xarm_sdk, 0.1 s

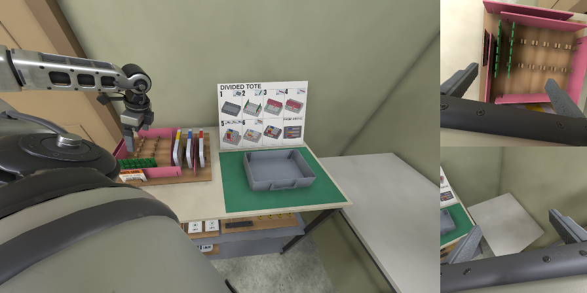R 376 -330 560, 87 4 -50, 27 -88 39, 110. L 212 545 169, -22 23 -95, 76 65 -2, 110. Base. Head 42 43. Camera 102 55 502, 55 49 -68, 67 -75 0
right.set_servo_cartesian([376.2, -329.6, 559.7, 141.5, -50.6, 48.7])
right.set_gripper_position(850)
left.set_servo_cartesian([212.1, 545.1, 168.6, -178.9, -18.6, 130.4])
left.set_gripper_position(850)
base.move(0.0, 0.0, 0.0)
head.move(41.8, 42.9)

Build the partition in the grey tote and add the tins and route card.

right.set_servo_cartesian([376.3, -329.6, 559.5, 141.5, -50.6, 48.7])
left.set_servo_cartesian([195.4, 556.6, 169.5, -180.0, -20.6, 136.3])
base.move(-0.4, 0.0, 0.0)
head.move(41.6, 42.9)
